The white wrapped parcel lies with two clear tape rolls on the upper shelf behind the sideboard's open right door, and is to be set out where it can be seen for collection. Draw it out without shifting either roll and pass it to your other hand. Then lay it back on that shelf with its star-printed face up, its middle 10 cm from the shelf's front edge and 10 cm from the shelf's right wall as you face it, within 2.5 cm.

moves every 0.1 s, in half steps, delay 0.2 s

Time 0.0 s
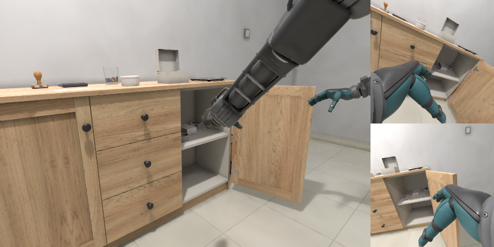C513 R664542514426567492471479593096t515488623i521606624m504606625r487607622e750455448 L532544442552553567577504437096t515512623i521394624m504394625r487393622e552465329

hold
R497498499500502500500
R490492498498506501500
R483486496497512499500
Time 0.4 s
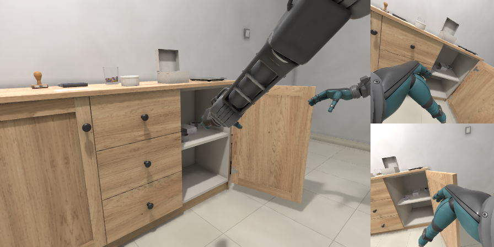C513 R664542514426567492471479593096t515488623i521606624m504606625r487607622e750455448 L532544442552553567577504437096t515512623i521394624m504394625r487393622e552465329

R477482492497518499500
R469476489496524500500
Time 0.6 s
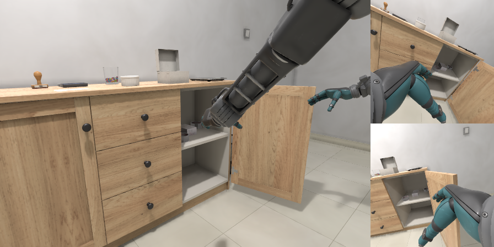C513 R663541514426567494474479594096t515488623i521606624m504606625r487607622e750455447 L532544442552553567577504437096t515512623i521394624m504394625r487393622e552465329

R460470489493530499500
R456466488493532499500
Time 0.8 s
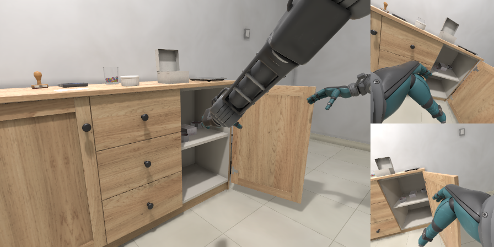C513 R661539514426567498480481596096t515488623i521606624m504606625r487607622e749456442 L532544442552553567577504437096t515512623i521394624m504394625r487393622e552465329

R455464487495532498500
R460466489495530498500
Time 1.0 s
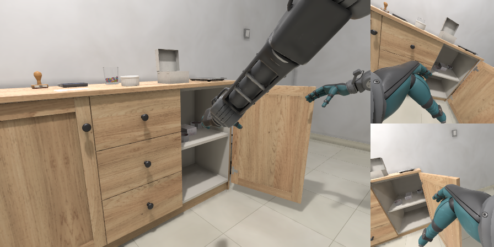C513 R656535513426567505491484598096t515488623i521606624m504606625r487607622e746459434 L532544442552553567577504437096t515512623i521394624m504394625r487393622e552465329

R466472493496526500500
R474480496497520499500
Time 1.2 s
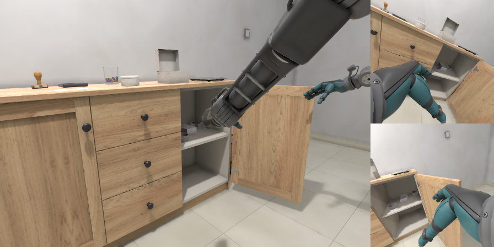C513 R652531512428568512503485599096t515488623i521606624m504606625r487607622e739462423 L532544442552553567577504437096t515512623i521394624m504394625r487393622e552465329

R481486497497514499500
R489490496498508501500
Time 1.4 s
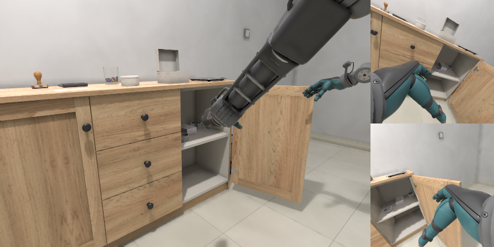C513 R649529511429569517511487599096t515488623i521606624m504606625r487607622e731464415 L532544442552553567577504437096t515512623i521394624m504394625r487393622e552465329

hold
R500500500
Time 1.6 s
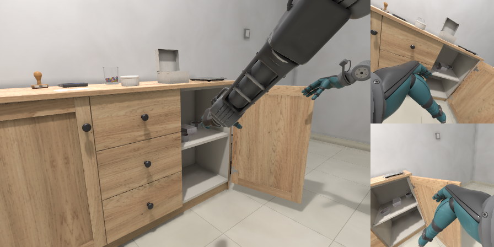C513 R647528511430569520516488598096t515488623i521606624m504606625r487607622e726466410 L532544442552553567577504437096t515512623i521394624m504394625r487393622e552465329

hold
hold
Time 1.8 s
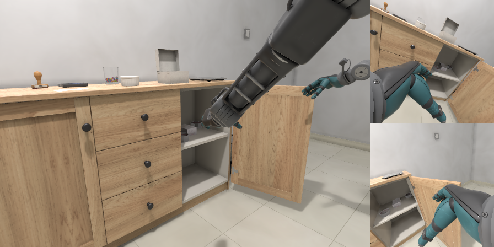C513 R647527511430569520516488598096t515488623i521606624m504606625r487607622e724466408 L532544442552553567577504437096t515512623i521394624m504394625r487393622e552465329

B503500504
B512500515
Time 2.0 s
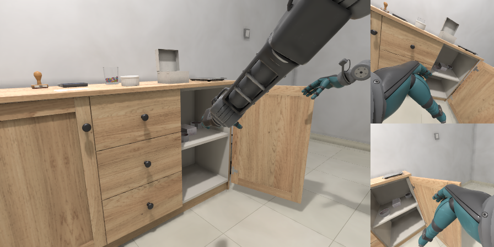C513 R647527511430569520516488598096t515488623i521606624m504606625r487607622e724466408 L532544442552553567577504437096t515512623i521394624m504394625r487393622e552465329

B524500530
B536499545
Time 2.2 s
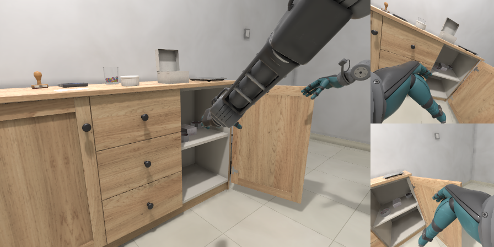C513 R646527511430569519515488598096t515488623i521606624m504606625r487607622e724466409 L531544441552553567578504437096t515512623i521394624m504394625r487393622e552465329

B545497557
B553495567
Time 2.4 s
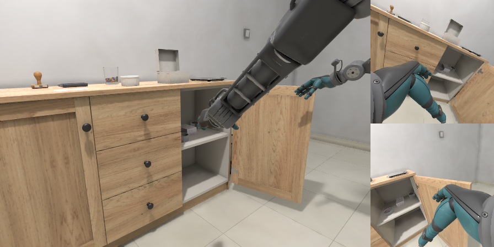C513 R637527515429569516510488599096t515488623i521606624m504606625r487607622e721466415 L526544440548553570581504441096t515512623i521394624m504394625r487393622e552465328

B557493573
B559490575
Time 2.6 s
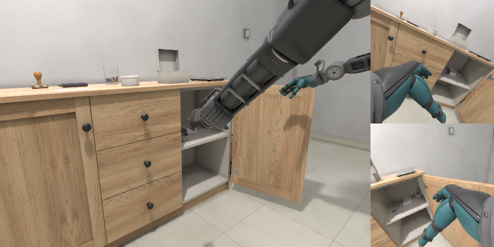C513 R620527523428569510502488599096t515488623i521606624m504606625r487607622e714466429 L516544438542553574586504449096t515512623i521394624m504394625r487393622e553465329

B557486573
B552484568
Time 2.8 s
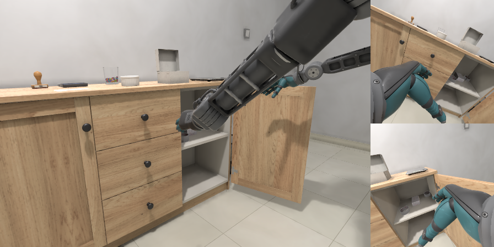C513 R600527530427569502491488599096t515488623i521606624m504606625r487607622e704466446 L506544434533553578591504458096t515512623i521394624m504394625r487393622e554465330

B545484561
B536485550
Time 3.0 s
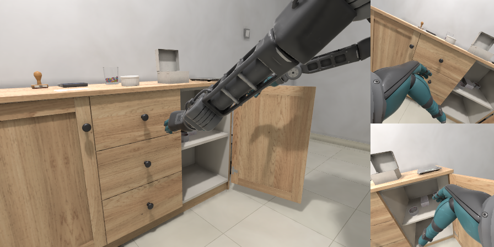C513 R580527537428569494480488597096t515488623i521606624m504606625r487607622e692466464 L497543431525553581595504468096t515512623i521394624m504394625r487393622e556465332

B526488537
B514493522
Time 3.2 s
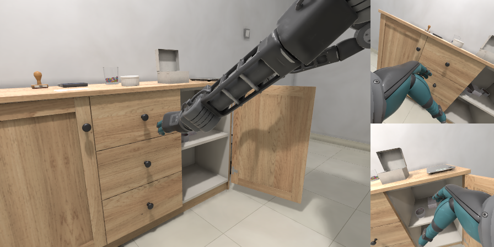C513 R565527541428569488472488595096t515488623i521606624m504606625r487607622e682466479 L492543429518553583597504476096t515512623i521394624m504394625r487393622e558465334

hold
hold
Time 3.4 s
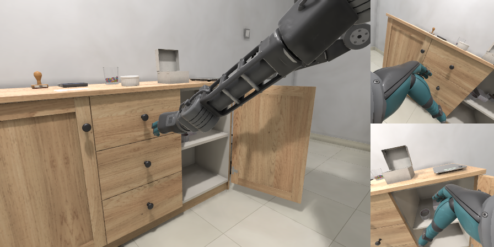C513 R557527543429569484467488594096t515488623i521606624m504606625r487607622e675466488 L488543427514553584598504481096t515512623i521394624m504394625r487393622e560465337

hold
hold
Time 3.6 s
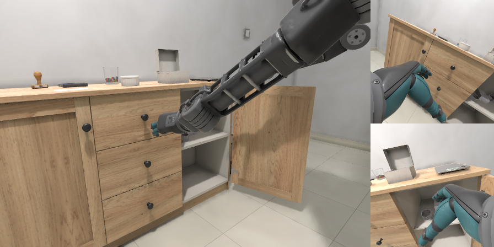C513 R556527542429569484467488594096t515488623i521606624m504606625r487607622e673466490 L489544426513553584598504482096t515512623i521394624m504394625r487393622e561465337

hold
hold
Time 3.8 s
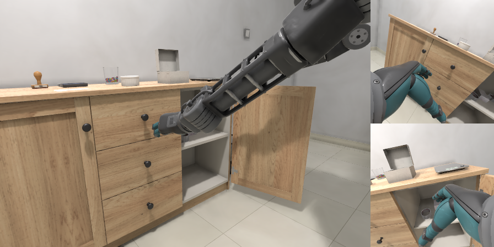C513 R557527542429569484467488594096t515488623i521606624m504606625r487607622e674466490 L489544426513553584598504482096t515512623i521394624m504394625r487393622e561465337

hold
hold
